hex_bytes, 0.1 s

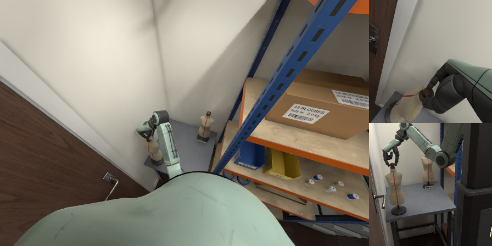R -239 700 418, 0 100 0, -94 0 35, 13, tips 18 33 149, 22 78 151, 8 53 84, -13 51 75. Base. Head 21 52. Camera 1085, 0 79 61, 100 0 0

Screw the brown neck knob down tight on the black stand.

7FE7FE804800800800E007ED7958137F686A812800800800800800800800800800800800
